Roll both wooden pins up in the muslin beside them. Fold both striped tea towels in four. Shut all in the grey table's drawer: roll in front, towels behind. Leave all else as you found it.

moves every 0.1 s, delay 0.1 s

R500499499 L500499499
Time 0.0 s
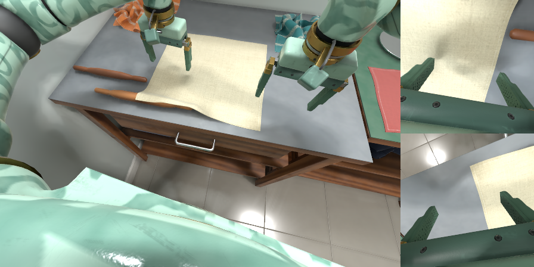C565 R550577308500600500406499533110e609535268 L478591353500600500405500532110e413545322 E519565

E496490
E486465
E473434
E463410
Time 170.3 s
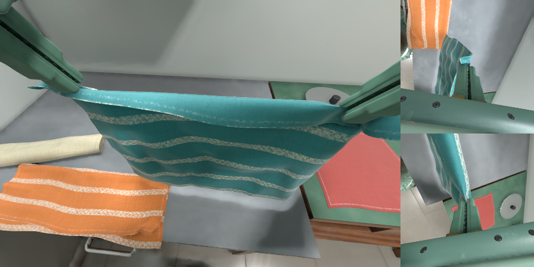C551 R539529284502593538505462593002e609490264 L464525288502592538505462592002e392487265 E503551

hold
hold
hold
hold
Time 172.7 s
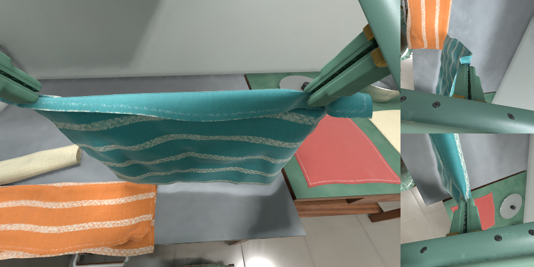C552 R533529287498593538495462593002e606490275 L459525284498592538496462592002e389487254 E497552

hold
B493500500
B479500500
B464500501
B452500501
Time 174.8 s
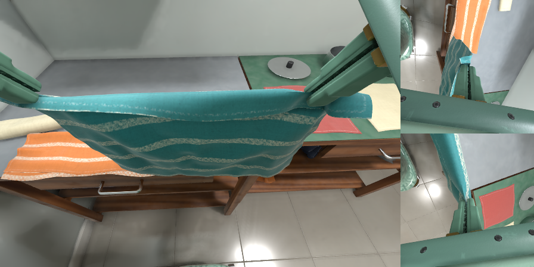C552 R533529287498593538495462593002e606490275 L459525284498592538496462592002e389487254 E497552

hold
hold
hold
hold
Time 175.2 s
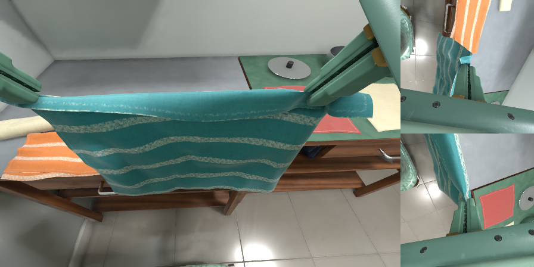C552 R533529287498593538495462593002e606490275 L459525284498592538496462592002e389487254 E497552

hold
hold
hold
hold
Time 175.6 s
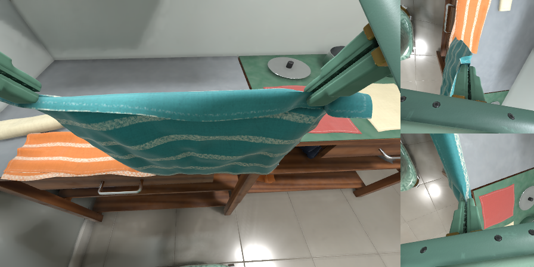C552 R533529287498593538495462593002e606490275 L459525284498592538496462592002e389487254 E497552

hold
hold
hold
hold
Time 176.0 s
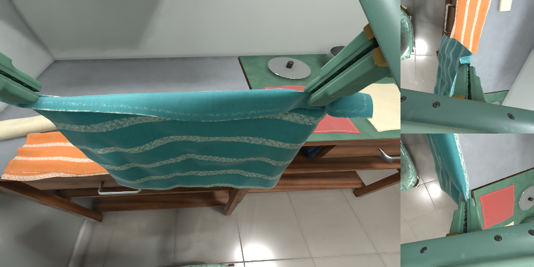C552 R533529287498593538495462593002e606490275 L459525284498592538496462592002e389487254 E497552

hold
hold
hold
hold
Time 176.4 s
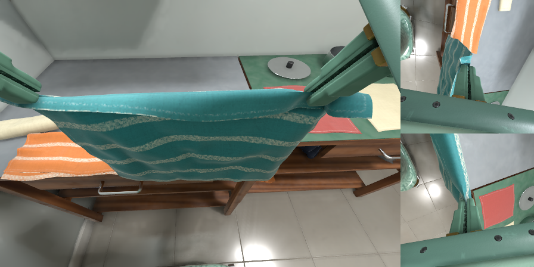C552 R533529287498593538495462593002e606490275 L459525284498592538496462592002e389487254 E497552

hold
hold
hold
hold
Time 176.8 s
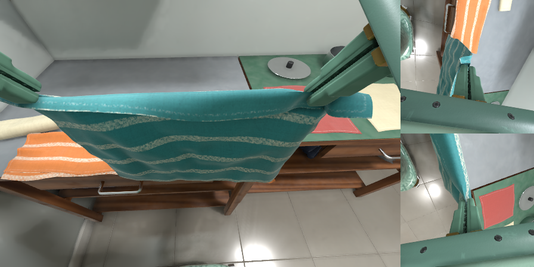C552 R533529287498593538495462593002e606490275 L459525284498592538496462592002e389487254 E497552

hold
hold
R500506499499500500500 L500506499499500500500e499505507
R500514499498500500500 L500514499498500500500e499510513
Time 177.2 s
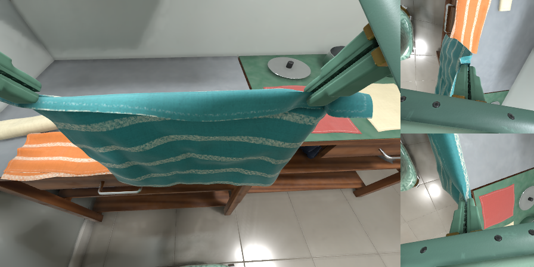C552 R533529287498593538495462593002e606490275 L459525284498592538496462592002e389487254 E497552

R500523500497500500500 L500523500497500500500e498513515
R500527500497500500500 L500527500496500500500
R500525499496500500500 L500525500496500499500
R500520499496500500500 L500520500496500499500
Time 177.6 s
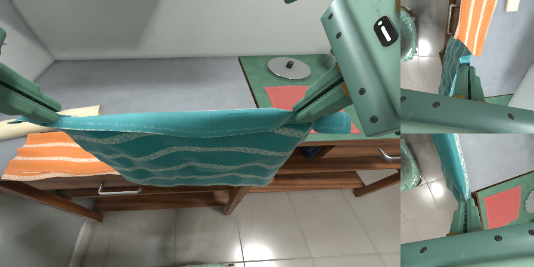C552 R533537287498594534495466594002e606494278 L459533284498594534496466594002e388491260 E497552

R500512504497500500500 L500512504497500500500
R500506510498500500500 L500506510497500500500
R499502518498500500500 L499503518
R499502524498501500500 L498502524499500500500
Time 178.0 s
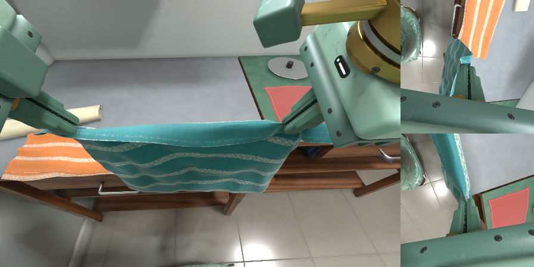C552 R533544289498595530495470595002e606498281 L459539286499596529496471595002e388495263 E497552

R499502527 L499501527499500500500
R499502528500500500500 L499501528
R498502530 L499502530500500500500
R498502532 L498503532
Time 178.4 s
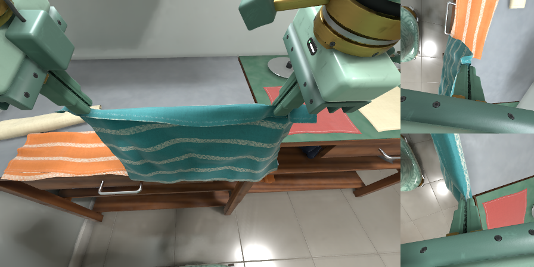C552 R533545300499596527496473596002e606500283 L458540297498596527496473596002e389499268 E497552

R498503533 L499503533
R499503532 L499502532
R499502526 L499502526
R499501519 L499501519
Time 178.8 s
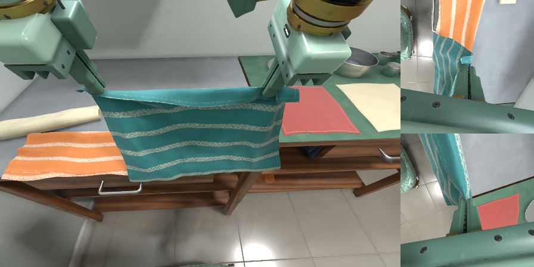C552 R532546314499596527496473596002e604502285 L458542310498596527495473596002e391503273 E497552

R499500509 L499500509
R500499502500500500500 L500499503
R500499499
hold
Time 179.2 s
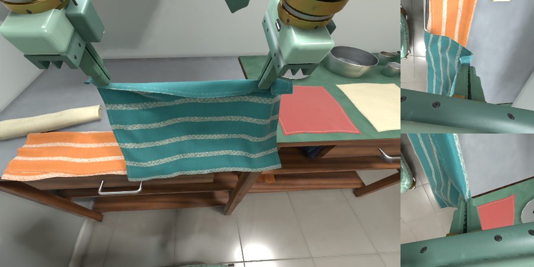C552 R532547319499596528496472596002e603502286 L457543316498596527495473596002e392504275 E497552

hold
hold
hold
hold
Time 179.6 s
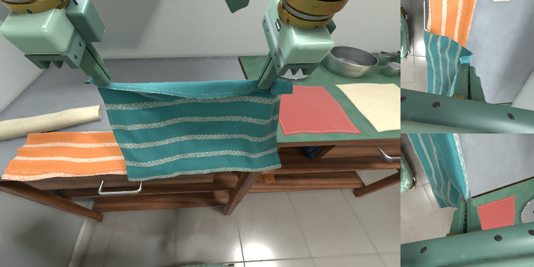C552 R532547319499596528496472596002e603502286 L457543316498596528495472596002e392504275 E497552

hold
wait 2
R497500507 L497500507
R494501517501500500500 L494501517
R490503530 L490503530501500500500
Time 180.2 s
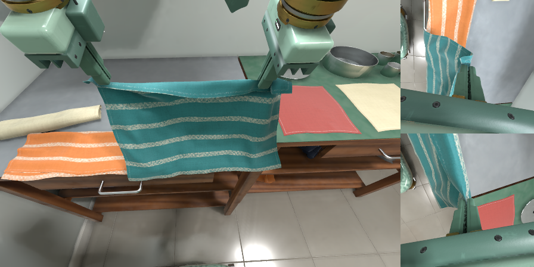C552 R531547320499596528495472596002e602502287 L457543317498596528495472596002e392505275 E497552

R488504539502500500500 L488504539502500500500
R489504543503500500500 L489504542503500500500
R491504543 L491504543503500500500
R494504541503500501500 L495503540504500500500
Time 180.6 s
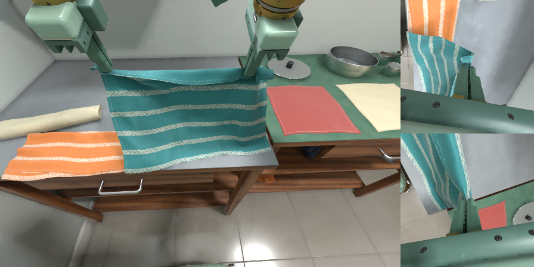C552 R527548335499596529495471596002e595503292 L453544331498596529495471596002e394510279 E497552

R497504538504500501500 L497504538504500500500
R498505536 L499504536504500500500
R499505535503500500500 L499505535503500500500
R499506534504500500500 L499505534503500500500
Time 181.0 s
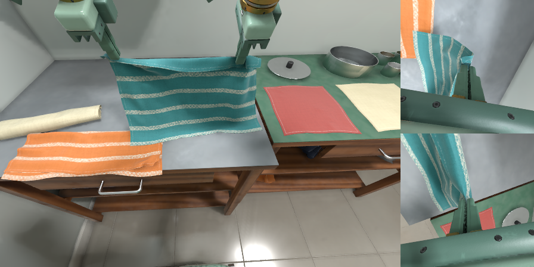C552 R525550351498595532496468595002e588506296 L451546348498595532496468595002e399515285 E497552

R499507532 L499506532504500500500
R499511531503500500500 L499510531504500500500
R498516530503500500500 L498516531504500500500
R498523531504500501500 L499522531504500500500
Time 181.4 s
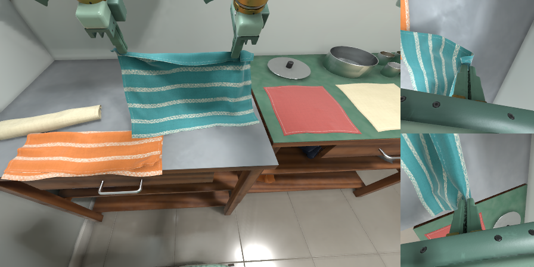C552 R525554365499594535495465593002e582510300 L450550361498594535496465593002e405519290 E497552

R499527531504500501500 L499526531504500500500
R499530530503500500500 L500529530e514517508
R499530528503500500500 L499530528503500500500
R499529524503500500500 L499529525504500500500
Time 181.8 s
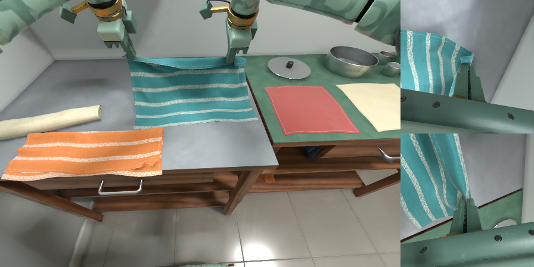C552 R524565378498592539496461592002e575518304 L449561374498592538496462592002e411526294 E497552

R499525520503500500500 L499525521
R499519515 L500518515
R500512510502500501500 L501512510502500500500
R500506504
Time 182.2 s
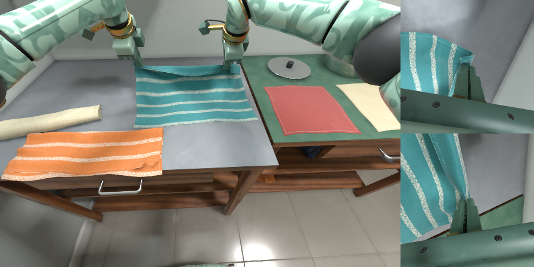C552 R524575387498591541495459591002e569525306 L449572383498591541496459591002e417532297 E497552

L500501501
hold
L500499499
hold
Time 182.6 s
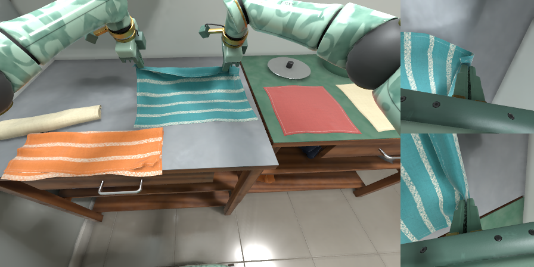C552 R523577388498591542496458590002e569527306 L449573384498591542496458591002e418533297 E497552

hold
L500499499
R500502499499500500500 L500502499499500500500
R500505498498500500500 L500506498498500500500
R500507496497500499500 L501508496497500499500
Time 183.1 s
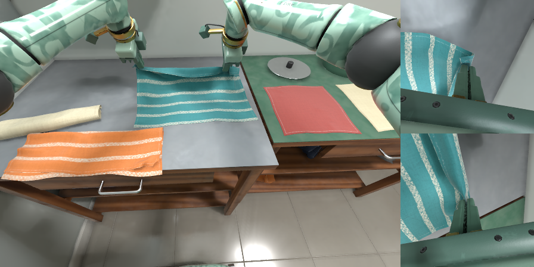C552 R524578388498591541496459591002e568527306 L449574384498591541496459591002e418533297 E497552

R500506494496500499500 L500507495496500499500
R500503492495500500500 L500504491495500500500
R501501489495500500500 L501502487495500500500
R502499485495500500500 L501500482495500500500
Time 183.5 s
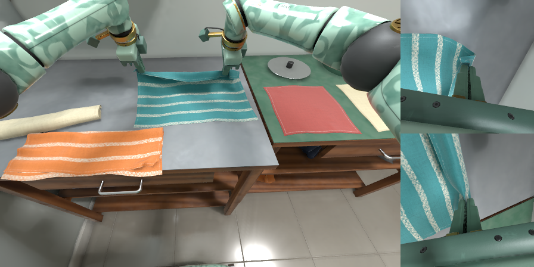C552 R524580385498593536496464593002e567528307 L449577382498593536496464593002e418534298 E497552

R502498481494500500500 L501499478494500500500
R502498479494500500500 L502499475494500500500
R502499478494500499500 L502500474493500500500
R503501477493500499500 L503502473493500500500
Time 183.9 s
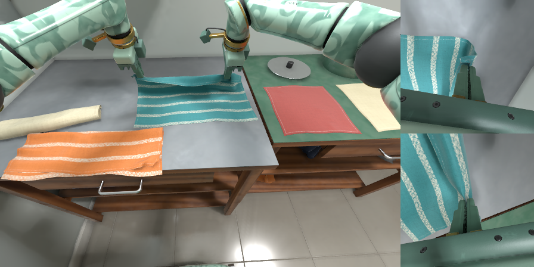C552 R524580378498596529495471596002e571526306 L450577373499596529495471596002e414534296 E497552

R505503477492500500500 L505505473492500500500
R507506476492500500500 L506509472492500500500
R508508476492501500500 L507512471491500500500
R506509479492500499500 L507513473492500499500
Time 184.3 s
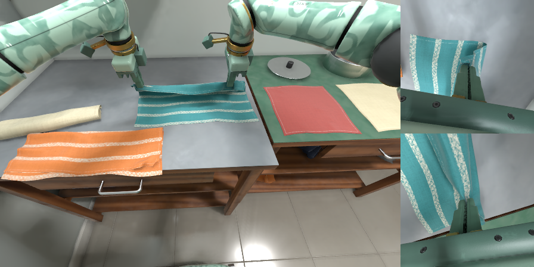C552 R526582368499598519495481598002e576525305 L452580362499598519495481598002e409534294 E497552

R504509482492500499500 L505513476493500499500
R502510486494500500500 L503514480493500500500
R502510488495500500500 L501514484494500500500
R501511490495500500500 L501514486495500500500
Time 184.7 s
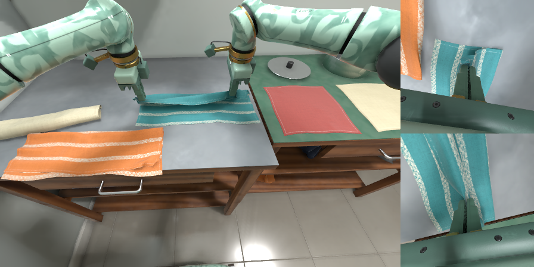C552 R528586362499600509495491599002e579526305 L454586353499600509495491600002e407536293 E497552

R500511491495500500500 L500514487495500500500
R500511493495500500500 L501514488495500500500
R501510494496500500500 L501513489496500499500e497502499
R500508495 L500509492e497501499
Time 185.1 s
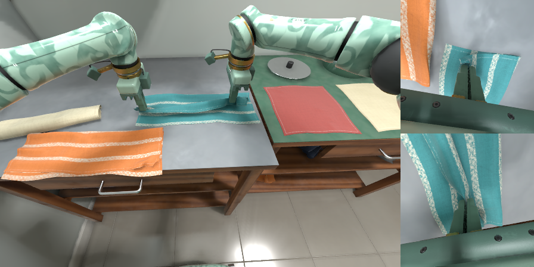C552 R528591359499600502495498600002e579528305 L454592347500600502495498600002e406538293 E497552

R500505496499500499500 L500505495498500500500
L500502497
R500500499499500500500
R500499500
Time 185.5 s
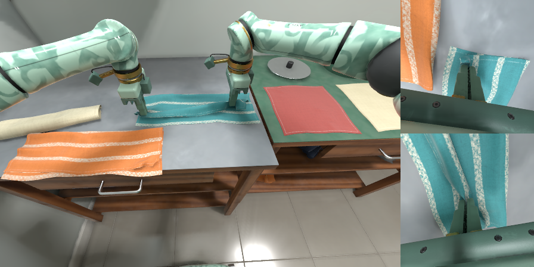C552 R528593357500600500495500600002e578529305 L454594346500600500495500600002e405539292 E497552

hold
hold
R500500494 L500500497
R500501489 L500502493
